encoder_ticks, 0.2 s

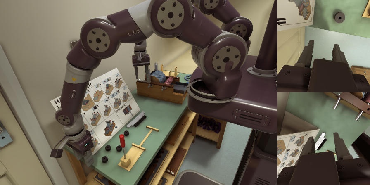R joints -15 45 6 97 -5 32 69, 485 -82 217, 3 -4 -100, -76 -65 1, 48. L joints 32 52 40 61 0 27 -122, 433 423 71, 0 0 -100, -100 -1 0, 48. Torso joints 820. Base. Camera -3 625 581, 52 -70 -48, -83 -56 -7
1872,2556,2114,3150,1986,2409,2836,48,2415,2637,2506,2739,2053,2354,663,48,820,0,0,2048

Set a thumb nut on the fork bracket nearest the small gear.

1783,2580,2125,3133,1974,2386,2789,48,2417,2638,2505,2737,2047,2355,666,48,820,0,0,2048
